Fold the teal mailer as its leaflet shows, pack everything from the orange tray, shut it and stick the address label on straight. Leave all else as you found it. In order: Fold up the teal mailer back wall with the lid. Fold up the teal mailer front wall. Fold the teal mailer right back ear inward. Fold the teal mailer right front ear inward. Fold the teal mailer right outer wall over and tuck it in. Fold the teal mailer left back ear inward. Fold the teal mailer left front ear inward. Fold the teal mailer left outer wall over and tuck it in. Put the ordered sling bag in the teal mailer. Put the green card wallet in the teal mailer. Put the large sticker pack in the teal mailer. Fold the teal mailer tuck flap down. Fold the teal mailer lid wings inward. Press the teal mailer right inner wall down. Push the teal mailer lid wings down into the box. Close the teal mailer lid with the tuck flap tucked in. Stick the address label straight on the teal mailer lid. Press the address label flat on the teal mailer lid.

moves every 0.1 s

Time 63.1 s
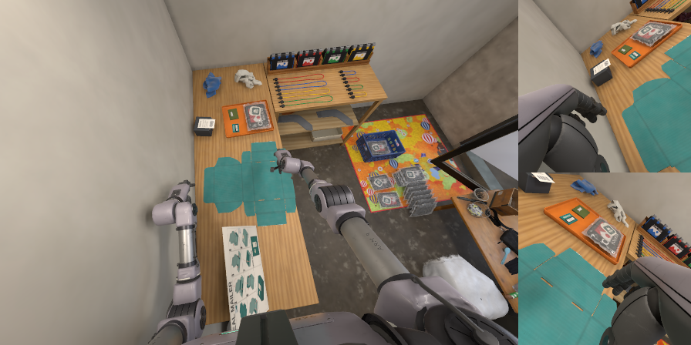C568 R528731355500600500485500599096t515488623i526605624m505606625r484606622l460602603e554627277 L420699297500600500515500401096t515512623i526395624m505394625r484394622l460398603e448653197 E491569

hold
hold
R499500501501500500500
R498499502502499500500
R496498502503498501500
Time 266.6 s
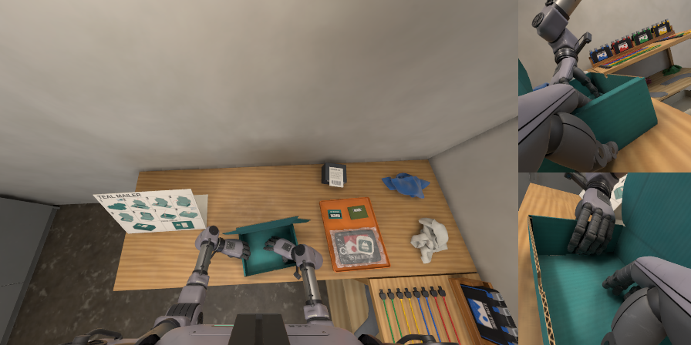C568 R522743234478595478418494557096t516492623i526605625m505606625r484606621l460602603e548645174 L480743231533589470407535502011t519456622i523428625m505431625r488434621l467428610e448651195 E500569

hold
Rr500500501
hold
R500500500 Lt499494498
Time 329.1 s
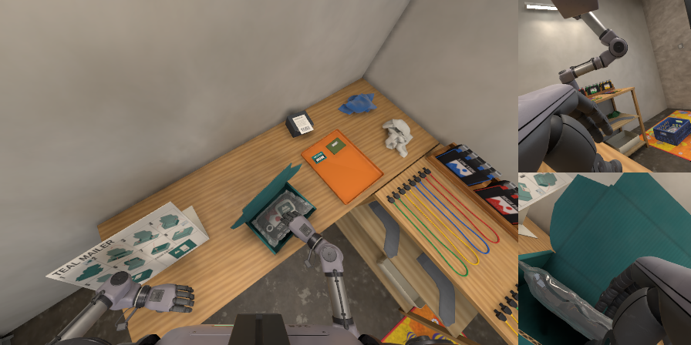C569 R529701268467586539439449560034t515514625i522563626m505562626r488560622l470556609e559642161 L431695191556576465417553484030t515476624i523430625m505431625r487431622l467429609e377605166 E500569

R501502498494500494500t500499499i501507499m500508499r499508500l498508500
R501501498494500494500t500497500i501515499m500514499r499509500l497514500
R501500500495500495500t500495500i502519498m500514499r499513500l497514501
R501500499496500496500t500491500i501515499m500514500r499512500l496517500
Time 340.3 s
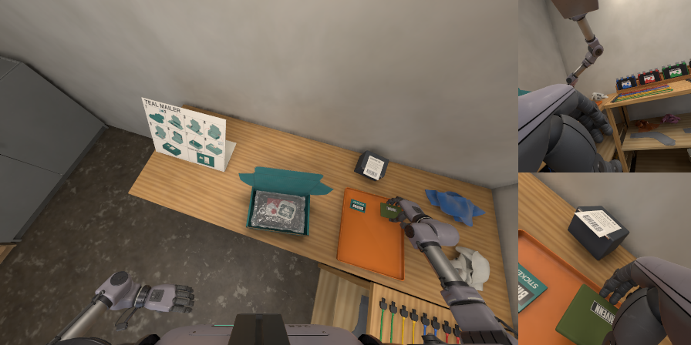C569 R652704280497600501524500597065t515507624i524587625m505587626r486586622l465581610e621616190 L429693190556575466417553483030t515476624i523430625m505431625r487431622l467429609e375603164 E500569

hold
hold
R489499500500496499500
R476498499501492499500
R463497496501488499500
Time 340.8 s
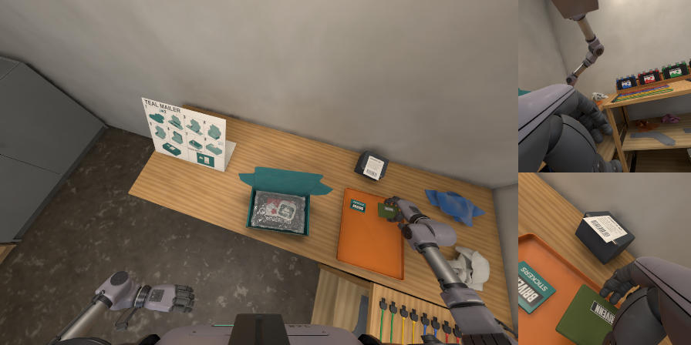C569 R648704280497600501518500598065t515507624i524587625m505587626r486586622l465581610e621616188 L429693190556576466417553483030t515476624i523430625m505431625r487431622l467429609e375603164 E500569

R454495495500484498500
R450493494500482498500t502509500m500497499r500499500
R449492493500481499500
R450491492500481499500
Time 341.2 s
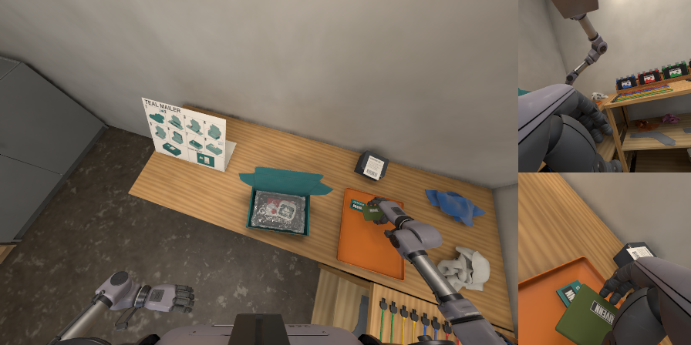C569 R627701277501600501492499600065t516507624i524587625m505587625r486586622l465581610e620614182 L429693190556576465417553483030t515476624i523430625m505431625r487431622l467429609e375603164 E500569

R451491492500481499500
R452491491500481500500
R453490491500481500500
R453490492500480500500
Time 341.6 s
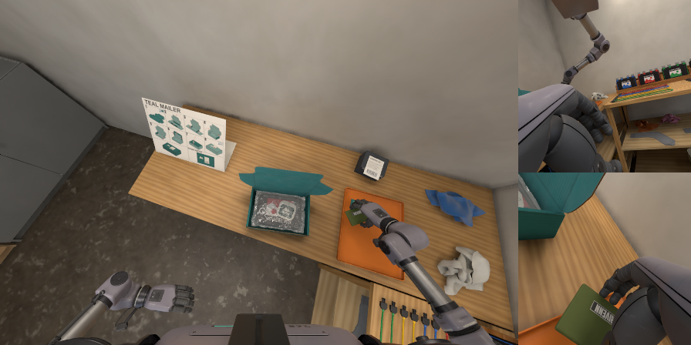C569 R606697273502600502465499594064t516507624i524587625m505587625r486585622l465581610e619614177 L429693190556575465417553483030t515476624i523430625m505431625r487431622l467429609e375603164 E500569

R453491492499480500500
R454491493499481501500
R454492494499481501500t499509500r500499500
R455493495499481501500
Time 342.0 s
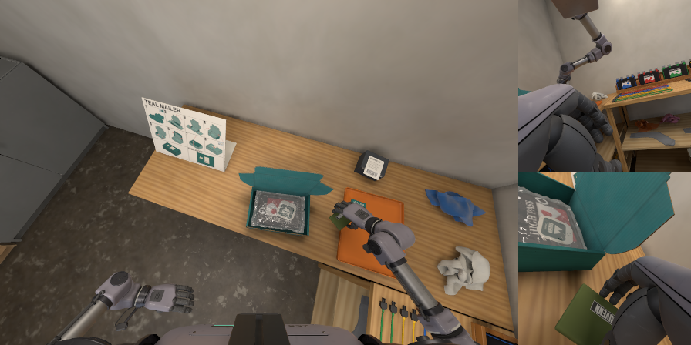C569 R586693270502600502440500580064t515507624i524587625m505587625r486585622l465581610e612621175 L429693190556576465417553483030t515476624i523430625m505431625r487431622l467429609e375603164 E500569

R453494496499480501500
R453496499499480501500
R454497501498481501500
R453498503498481501500
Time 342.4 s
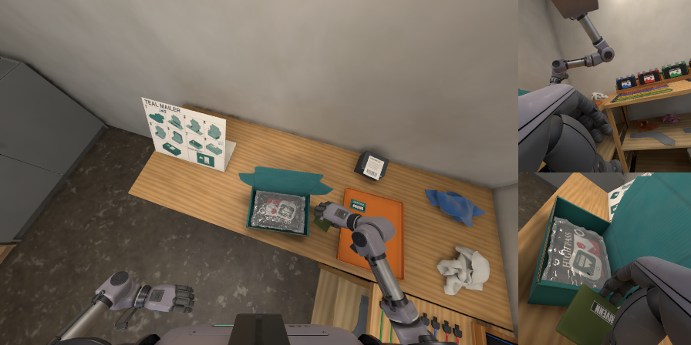C569 R566691269501600500419501559064t514507624i524587625m505587625r486585622l465581610e593636177 L429693190556576466417553483030t515476624i523430625m505431625r487431622l467429609e375603164 E500569

R454500504498481501500
R452503507498481501500
R452505510498481501500
R450507513498481501500t502509500
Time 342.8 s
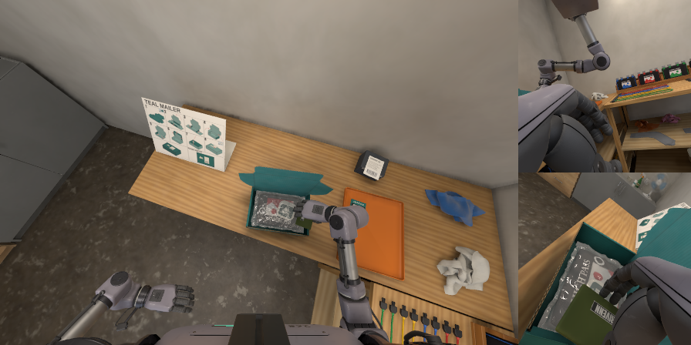C569 R545692272500600499406501534064t514507624i524587625m505587625r486585622l465581610e562650188 L429693190556576466417553483030t515476624i523430625m505431625r487431622l467429609e375603164 E500569

R454510513498483501500
R470521509498489501500
R489531503
R500529500500499500500
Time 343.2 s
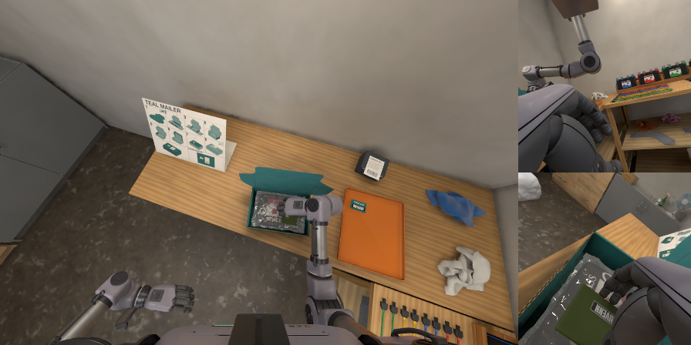C569 R532701275500600496401500517064t516507624i524587625m505587625r486585622l465581610e544651198 L429693190556576466417553483030t515476624i523430625m505431625r487431622l467429609e375603164 E500569

R501520500
R500509501
hold
R500500499
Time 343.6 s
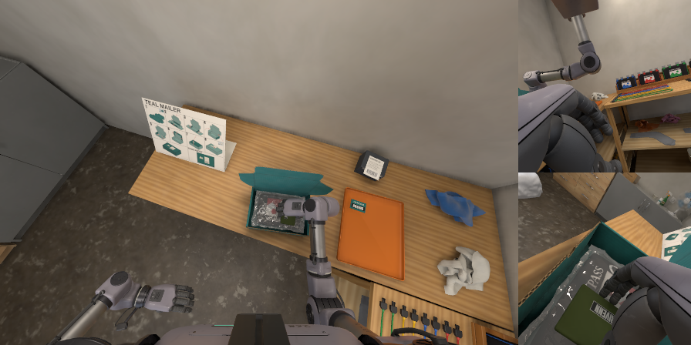C569 R532707276499600497401500516064t516507624i524587625m505587625r486585621l465581610e545651198 L429693190556576466417553483030t515476624i523430625m505431625r487431622l467429609e375603164 E500569

hold
Rt499509500
hold
hold
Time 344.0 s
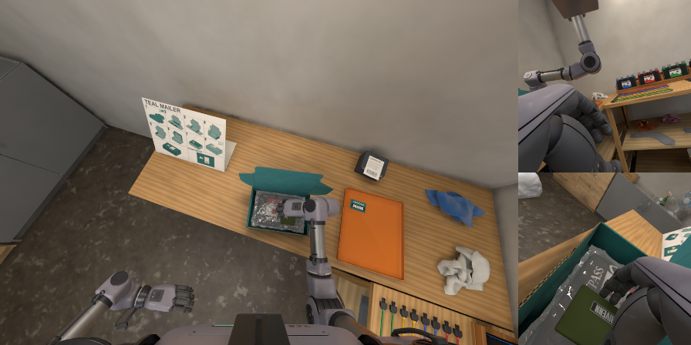C569 R532707275499600497401500517064t515507624i524587625m505587625r486585621l465581610e545651198 L429693190556576466417553483030t515476624i523430625m505431625r487431622l467429609e375603164 E500569

R499500500
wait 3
Rt501504500i500497500m500499500
Rt501500500i500499500m500499500r500499500
Rt500499500i500501500m500501500r500501500l500501500
hold
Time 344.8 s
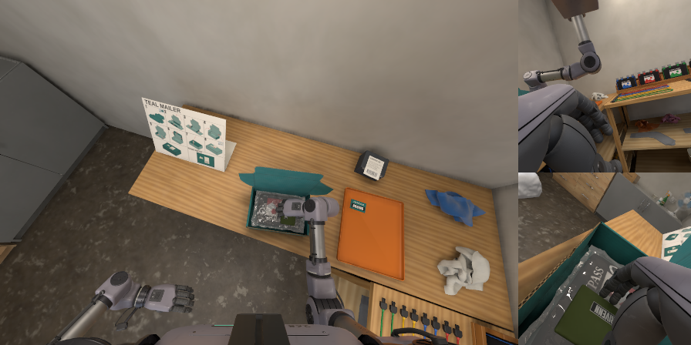C569 R532707275499600497401500517067t515505624i524587625m505587625r486585621l465582610e544651198 L429693190556576466417553483030t515476624i523430625m505431625r487431622l467429609e375603164 E500569

Rt499500500i500501500m500502500r500502500l500502500
Rt500499500i500502500r500502500
Rt500495500i500505500m500505500r499506500l499504500
Rt500492500i501508500m500508500r499510500l498510498
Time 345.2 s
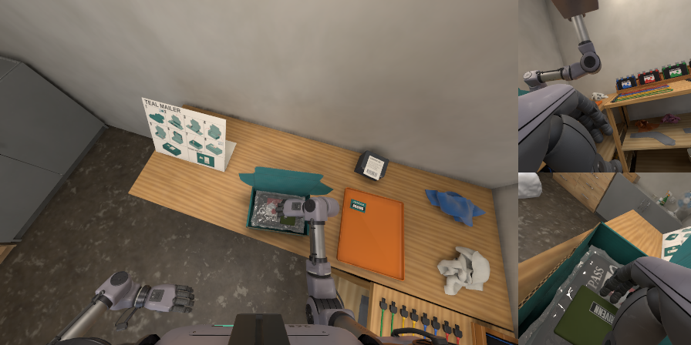C569 R532707275499600497401500517072t515504624i524590625m505590625r485589621l464585610e544651198 L429693190556576466417553483030t515476624i523430625m505431625r487431622l467429609e375603164 E500569

Rm500506500r499508500
Rl499506498
Rl499503499
hold
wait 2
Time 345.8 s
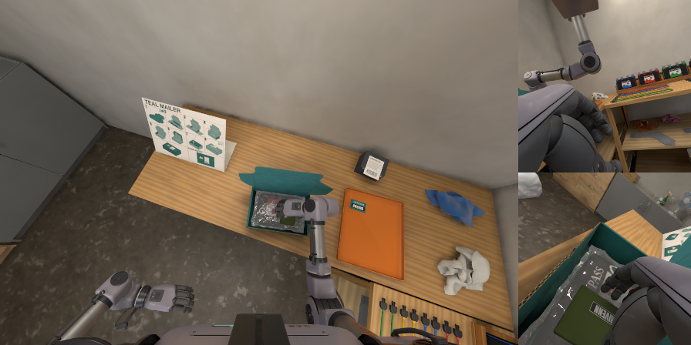C569 R532707275499600497401500517084t514497624i525596625m505596625r485597621l462595607e544651198 L429693190556576466417553483030t515476624i523430625m505431625r487431622l467429609e375603164 E500569

hold
hold
R500496500
R500489500
R500481500
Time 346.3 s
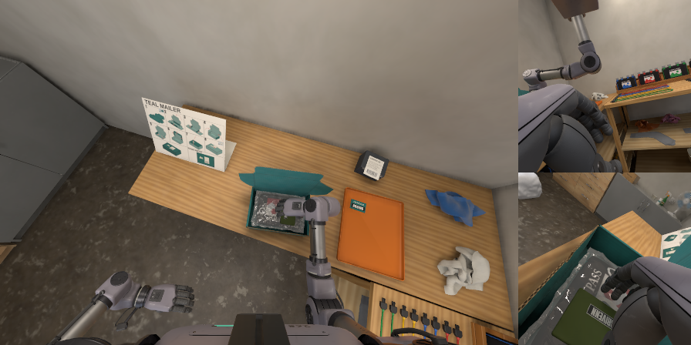C569 R532704275500600497401500517084t514497624i525596625m505596625r485597621l462595607e544651198 L429693190556576466417553483030t515476624i523430625m505431625r487431622l467429609e375603164 E500569

R500474500
R500474500
R500478500
R500485500
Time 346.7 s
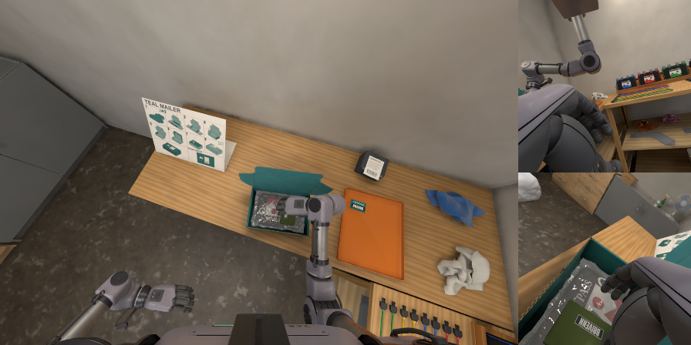C569 R532693275500600497401500517084t514497624i525596625m505596625r485597621l462595607e543651198 L429693190556575466417553483030t515476624i523430625m505431625r487431622l467429609e375603164 E500569

R500493500
hold
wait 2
Rm500499500
Rt500498500i500502500m500488499r501492500l500499501
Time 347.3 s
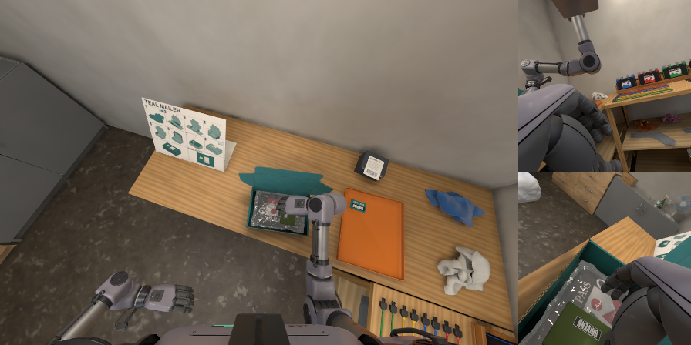C569 R532692275499600497401500517084t514497624i525596625m505595625r485596621l462595607e542651198 L429693190556576466417553483030t515476624i523430625m505431625r487431622l467429609e375603164 E500569

Rt501495500i501506500m500461483r503467492l504480504
Rt501493499i501507500m500454464r504449470l510453492
Rt501494498i501505499m500466454r503457454l511446466
Rt500496499m500487469r501480457l506468454
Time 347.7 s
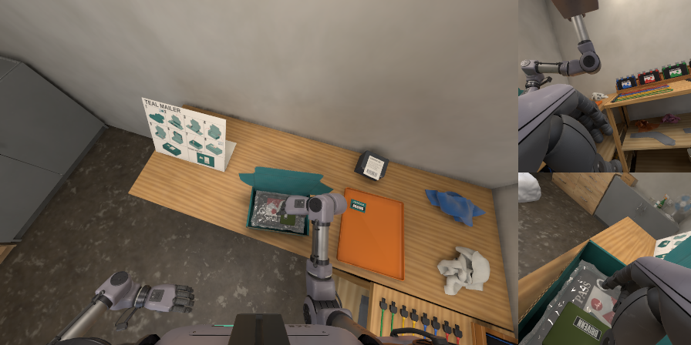C569 R532692275499600497401500517069t515489623i526602625m505545582r489541582l473538585e543651198 L429693190556576466417553483030t515476624i523430625m505431625r487431622l467429609e375603164 E500569

Rl501493465
Rm500500496l500501486
Rr500500497l500500495
Rl500500497
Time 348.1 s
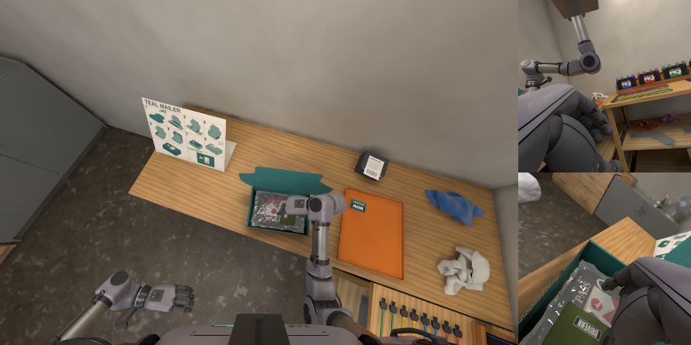C569 R532692275500600497401500517070t515488623i525601626m505544574r489540567l473537561e543651198 L429693190556576466417553483030t515476624i523430625m505431625r487431622l467429609e375603164 E500569

R503499497500502500500t500503501i500499500l500501498
R508497492500506500500t500507502i500495500
R516497486501511499500t500509501i499493499
R523497482501515499500t500511500i500495498
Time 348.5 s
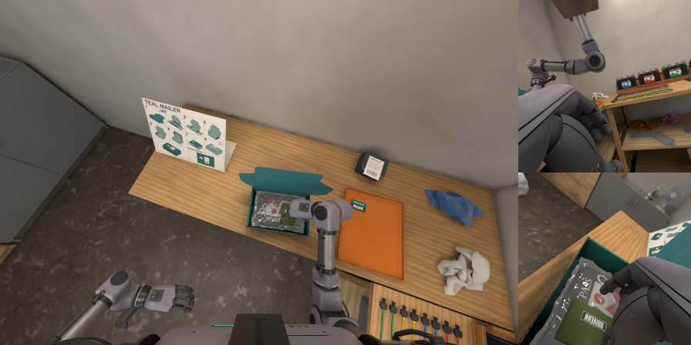C569 R537691271500600497404501528057t515496625i525592627m505544574r489540566l473538560e547651192 L429693190556576466417553483030t515476624i523430625m505431625r487431622l467429609e375603164 E500569

R528496482501518499500t500510498i500497498
R530497486501519499500t500510493i500496496
R531499489501520500500t500506495i500495495
R531500493501519500500t500505493i500494493
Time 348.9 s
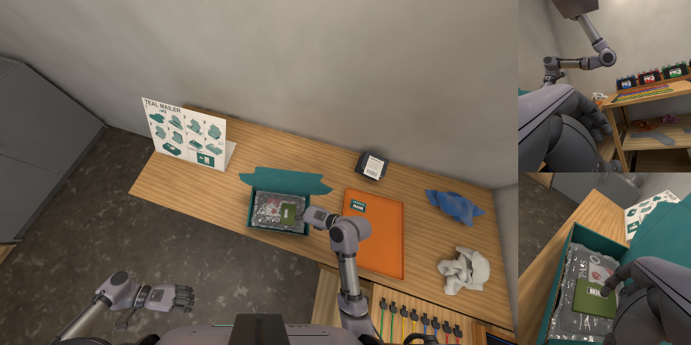C569 R550690265500600498416501555042t515508619i524586621m505544574r489540566l473538560e565646177 L429693190556575466417553483030t515476624i523430625m505431625r487431622l467429609e375603164 E500569

R532501496501519499500t500502497i500497496
R532502500501519499500t500505499i500496500m500499499r500500499l500500499
R532504502501519499500t500500499i500499499m500499500r500500499l500500499
R534505505501520499500t500502499i500497499
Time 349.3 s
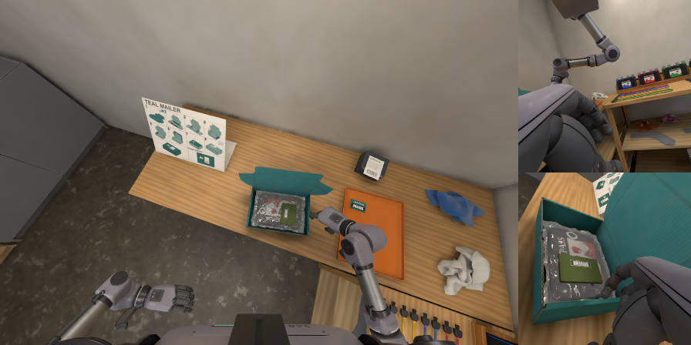C569 R562691265501600499432501574036t516512617i524582619m505543574r489540565l473538559e583638169 L429693190556575466417553483030t515476624i523430625m505431625r487431622l467429609e375603164 E500569

R534505507501520499500t500506499i500493498m500500498r500500498l500500498
R534506510501520499500t500511499i499489498m500500497r500500497l500500497
R533507512501519499500t500497500i501503499m500500501r500500501l500500501
R534507513501520499500
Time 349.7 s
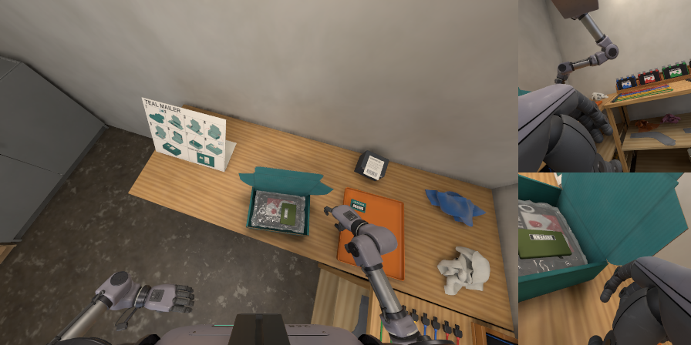C569 R577693269501600500457501590026t516518615i523575617m505543572r489540564l473538557e594632169 L429693190556575466417553483030t515476624i523430625m505431625r487431622l467429609e375603164 E500569

R534507514501519499500
R534508515501519499500l500500501
R534508516500520500500
R533507517500520500500
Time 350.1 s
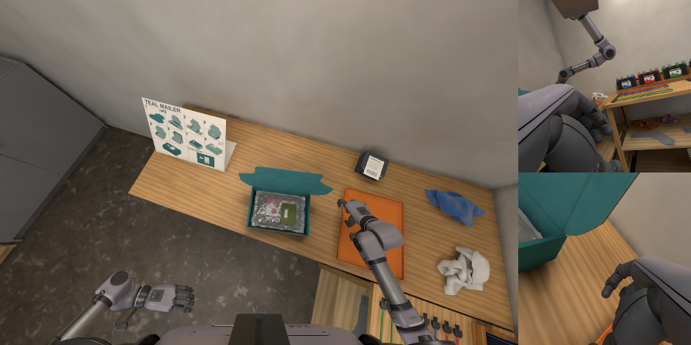C569 R594697277501600500489500599037t515511616i524582617m505543574r489540566l473538559e599631173 L429693190556576466417553483030t515476624i523430625m505431625r487431622l467429609e375603164 E500569

R533507517500520499500
R532507516500519499500
R532507516500519499500
R532506516500520500500
